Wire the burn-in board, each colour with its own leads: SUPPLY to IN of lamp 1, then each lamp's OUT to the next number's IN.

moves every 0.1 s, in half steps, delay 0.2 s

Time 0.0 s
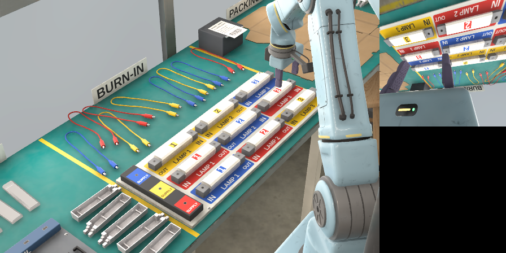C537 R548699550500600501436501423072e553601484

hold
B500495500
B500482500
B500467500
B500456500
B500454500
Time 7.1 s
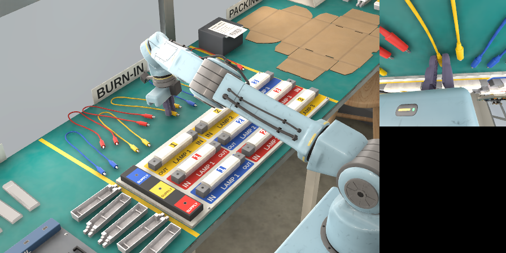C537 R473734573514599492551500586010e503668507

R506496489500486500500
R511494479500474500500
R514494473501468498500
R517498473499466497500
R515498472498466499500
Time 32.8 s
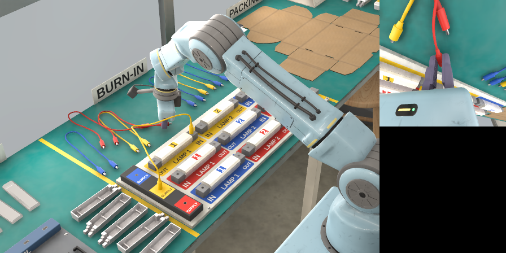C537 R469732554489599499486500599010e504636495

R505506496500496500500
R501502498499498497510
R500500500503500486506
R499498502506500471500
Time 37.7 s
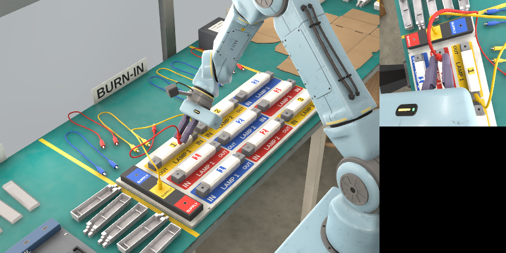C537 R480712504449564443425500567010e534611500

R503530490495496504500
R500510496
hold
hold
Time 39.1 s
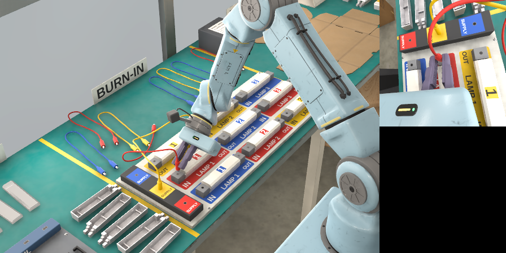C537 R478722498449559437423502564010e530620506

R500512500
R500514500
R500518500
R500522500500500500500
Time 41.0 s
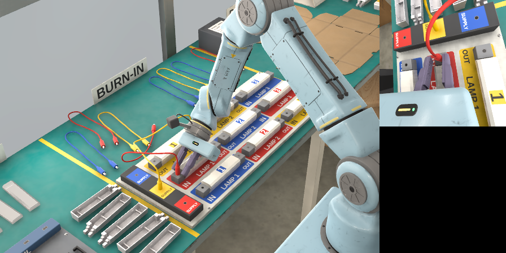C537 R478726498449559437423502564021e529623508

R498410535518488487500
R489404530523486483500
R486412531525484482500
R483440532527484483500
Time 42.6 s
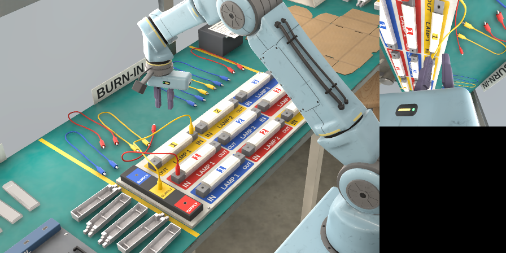C537 R468697530499600495403500523021e516608479

R481526537534482495500
R481554533531484496500
R482580531531486496500
R482594529530486498500
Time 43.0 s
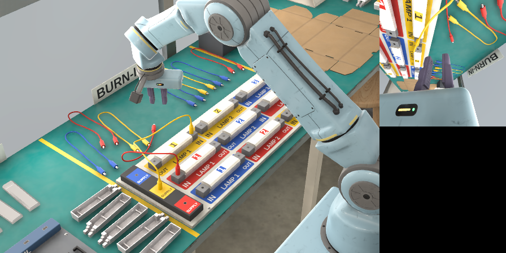C537 R464701538502598521400499510021e509613475

R485596528528486499500
R488582523522490500500
R491564518518492500500
R495534509
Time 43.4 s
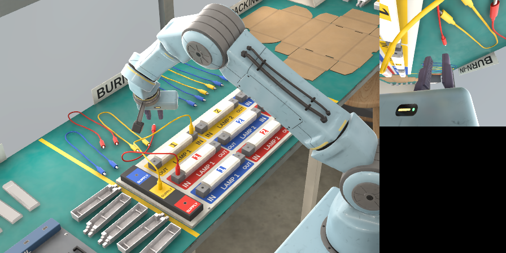C537 R460721544500591541400500499021e497625473

R500514504504498500500
R502502501502500501500
hold
R500500500
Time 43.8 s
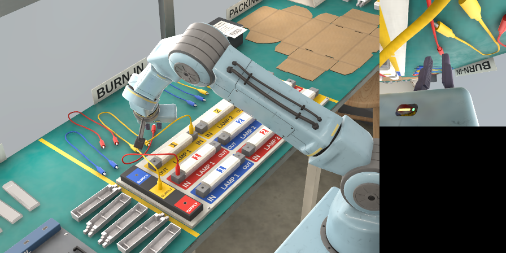C537 R459727546498588547400500496021e495629472

hold
hold
R501512516
R500522530500502500500
R500528530500504500500
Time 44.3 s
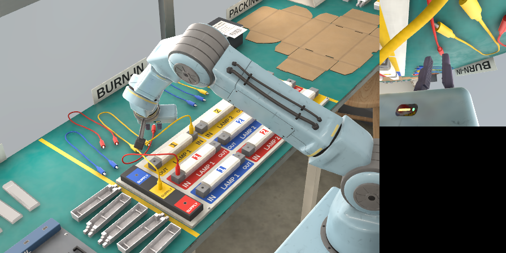C537 R459728547498588547400500496021e494630473

R499524520502502501500
R499518511
R499512506
R499506502
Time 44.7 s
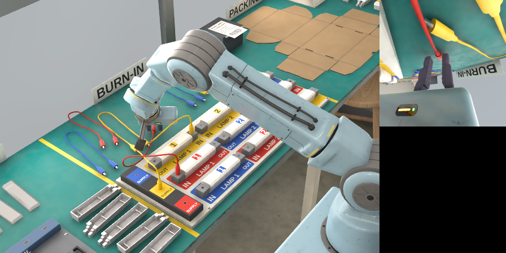C537 R458733552499588547400500498021e493635476

R500504500
hold
R500502500500500500479
hold
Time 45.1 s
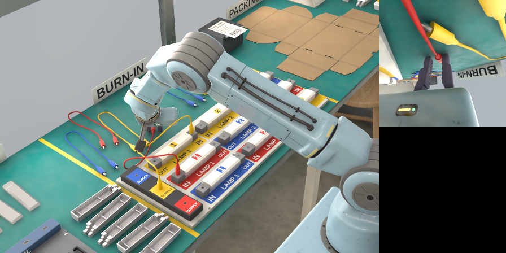C537 R458734552499588548400500498020e493636477

hold
hold
hold
hold
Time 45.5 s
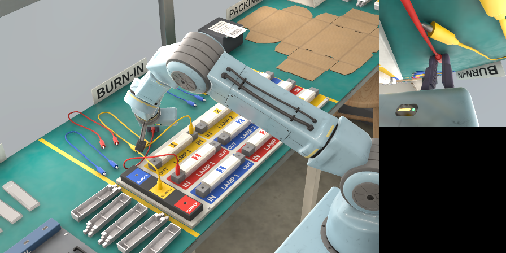C537 R458734552499588548400500498011e493636477

hold
hold
R500472496497496501500
R499438488494492499500
R504414479489488499500
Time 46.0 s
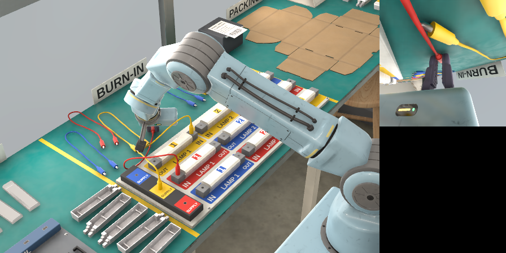C537 R458734552499588548400500498010e493636477

R504406471485482499500
R503402468483478498500
R504400466483478498500
R506414463481476497500
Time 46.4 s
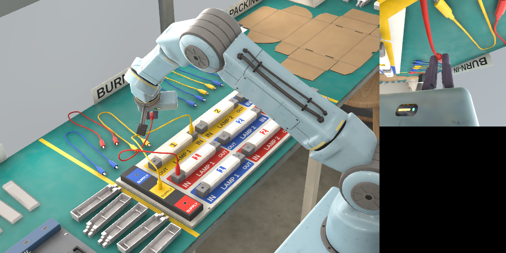C537 R459714547494592539401500486010e506617477

R506430458479472496500
R506454454479470493500
R506480454480470492500
R507494456480472492500
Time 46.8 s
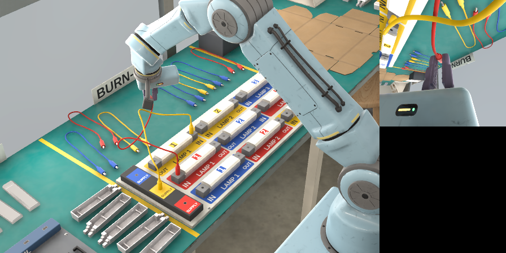C537 R460698539491596527405500470010e515608478

R510496455478472491500
R511498454479470489500
R510498455481470488500
R510498455482472486500
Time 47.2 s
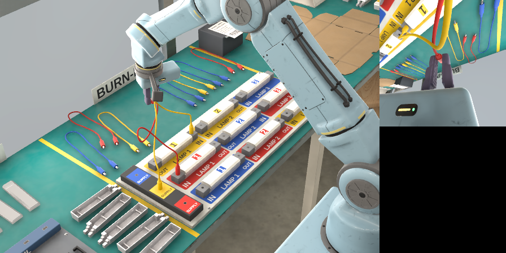C537 R462695529494599510414500450010e520605480

R510498455482472486500
R510498455483470484500
R512498456486470484500
R512498456486472484500
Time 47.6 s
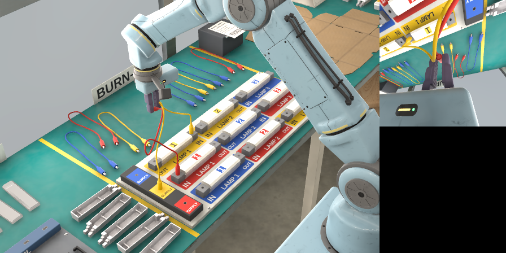C537 R465695518505600494429500429010e521605481

R512496456486472484500
R513496457487470482500
R512496459488472480500
R511496458489472478500
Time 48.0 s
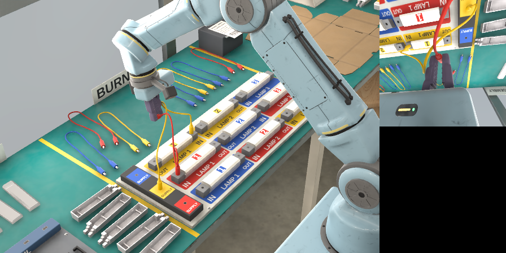C537 R467694510518598488444500417010e519606480

R512498459491470479500
R512498459492470480500
R512498459493470478500
R512498459495472479500
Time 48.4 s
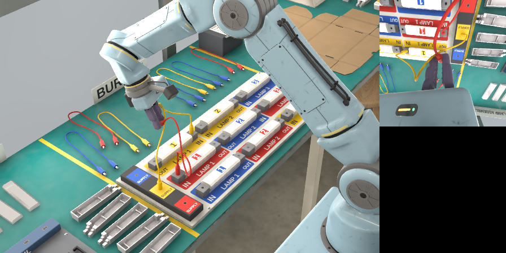C537 R470693501536592486464500407010e516607477

R511498461495472479500
R511496461496470478500
R511498461499470477500
R511498463500472478500
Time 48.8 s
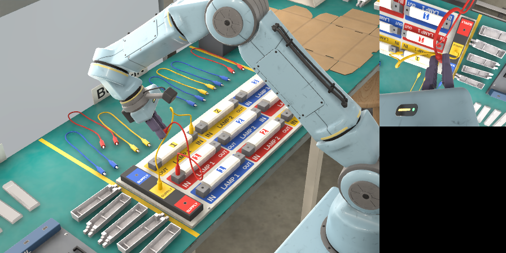C537 R473693491555583493489500401010e510609471

R511498463500472478500
R511500463502472479500
R511500461502470479500
R511502463504470479500
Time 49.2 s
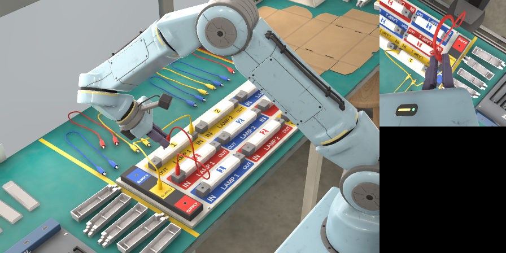C537 R476692482568573507511500401010e506610463

R510512464505472478500
R509538466507472479500
R508568468508474481500
R506586471506478485500
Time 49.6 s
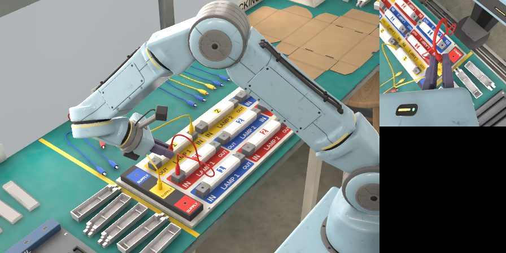C537 R478693475575562523530500405010e502612457

R506592476505482487500e453564487
R505580482505486491500e461558493
R503558490505490496500
R501532494
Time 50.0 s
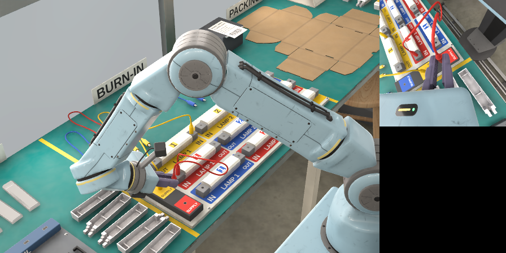C537 R479713468577549541547499412010e490627451

R500512496500498500500
hold
R500498500
hold
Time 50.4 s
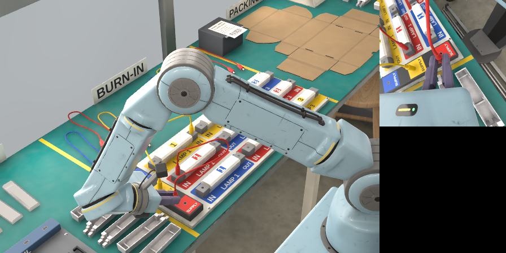C537 R480719467576548544550500414010e488630450

hold
hold
hold
hold
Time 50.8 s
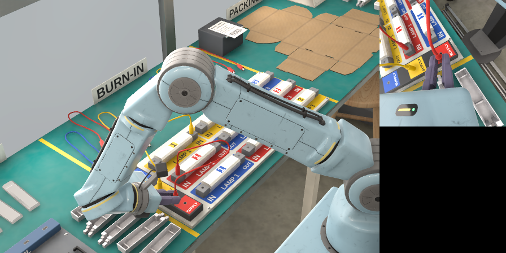C537 R480719467576548544550500414010e489629450

R511504508501500498500
R520508517
R522508518501500498500
R518504514
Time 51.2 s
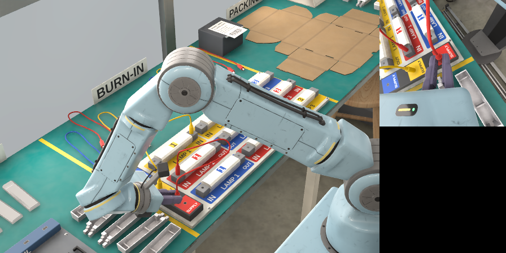C537 R481720469576547544550500414010e489629451

R510504507
R504508505
R502508501
R500508500
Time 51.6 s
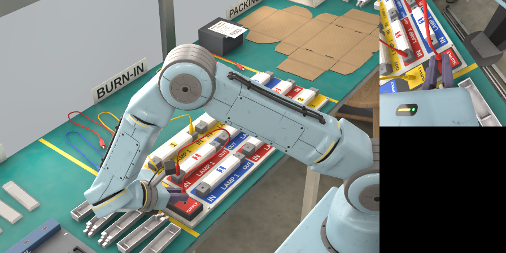C537 R484721471576547545550500414010e489629453

R500510500
R500514500
R500518500
R500522500
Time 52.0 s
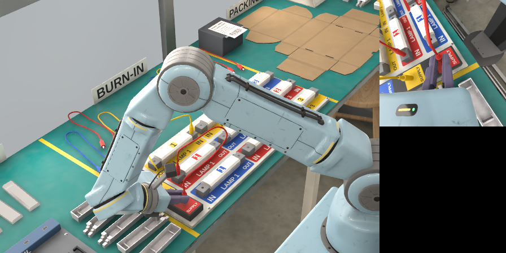C537 R484723471576547545550500414010e488630453

R500520500
hold
hold
R500512500
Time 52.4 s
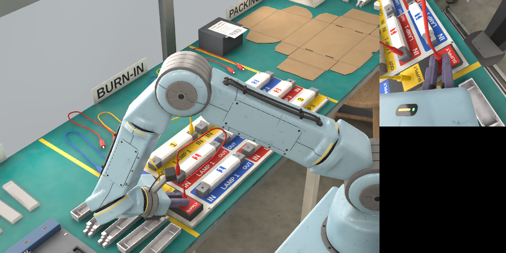C537 R484725471577545545550501413010e487633453

hold
R500508500
R500502500
R500498500499500502510
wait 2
